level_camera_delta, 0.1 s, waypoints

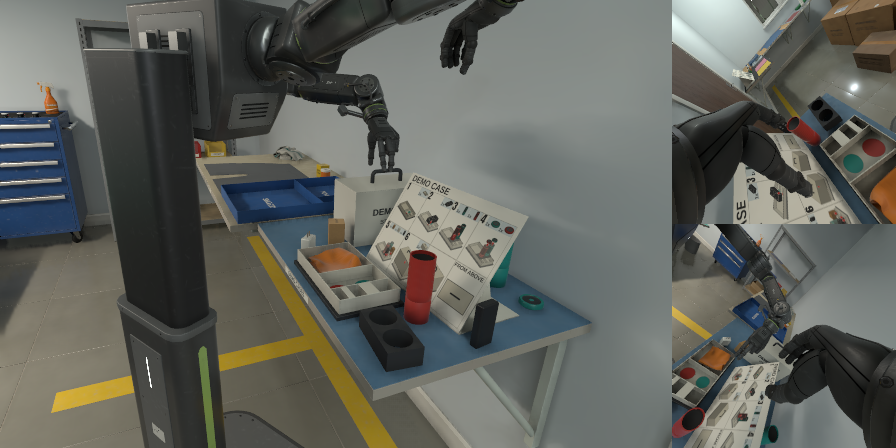R 227 -10 840, -7 98 19, -36 -20 91, 40, tips 12 13 104, 18 66 105, 3 66 106, -10 66 103, -24 68 92. L 114 226 1017, 3 100 -8, -32 9 94, 81, tips 13 10 103, 20 -88 105, 5 -89 105, -9 -33 56, -18 -33 50. Base. Camera 1357, 1 36 93, 100 -3 0

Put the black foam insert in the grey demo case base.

R502501499500499500501t500500500i500500500m500501500l500500500 L501500499500500501500t500500500i500499500m501499500r500500501l500500500 B529430457
